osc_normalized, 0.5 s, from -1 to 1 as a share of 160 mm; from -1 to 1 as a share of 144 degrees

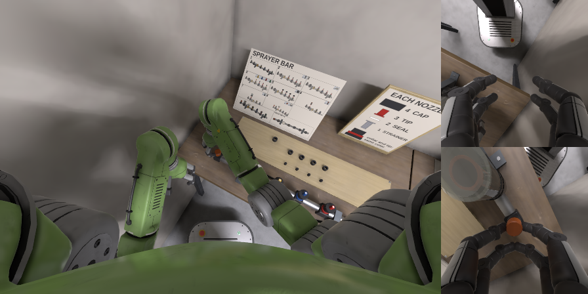R 447 22 99, 0 0 -100, -51 86 0, 20, tips 19 -18 146, 18 18 146, -18 5 141, -18 -5 142. L 297 151 167, 0 1 -100, -1 100 1, 60, tips 18 38 147, 18 -38 147, -18 -38 147, -18 38 147. Base. Head 0 63. Camera 94 1 811, 45 0 -89, 0 -100 0

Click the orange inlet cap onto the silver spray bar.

[-0.002, -0.002, -0.042, 0.000, 0.000, 0.000, 0.92, 0.001, -0.009, 0.005, 0.000, 0.000, 0.000, 0.000, 0.009, 0.008, 0.000, -0.009, 0.008, -0.005, -0.002, 0.002, 0.000, 0.000, 0.000, 0.06, 0.000, 0.000, 0.000, 0.000, 0.000, 0.000, 0.000, 0.000, 0.000, 0.000, 0.000, 0.000, 0.000, 0.000, 0.000, 0.000, 0.000]
